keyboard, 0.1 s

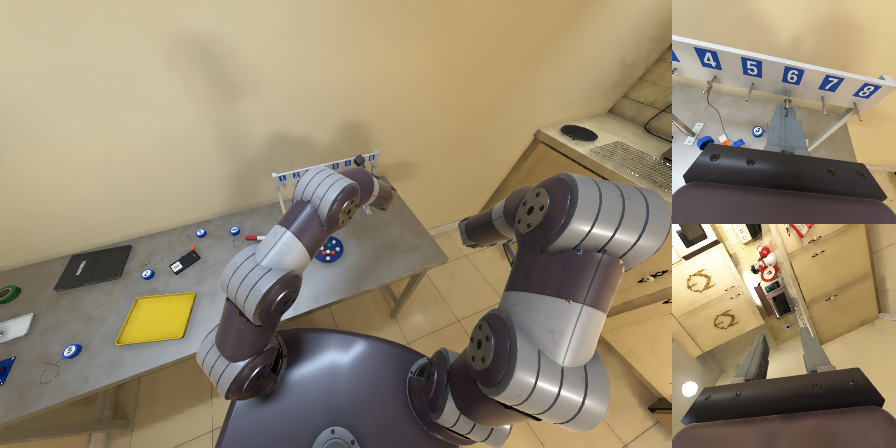R 529 446 351, 96 19 22, -23 96 18, 46. L 53 519 622, -32 43 84, 94 0 35, 2. Base. Head 9 51. Camera 779, 0 78 63, 100 0 0

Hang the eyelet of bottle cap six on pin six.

L> w1 x2
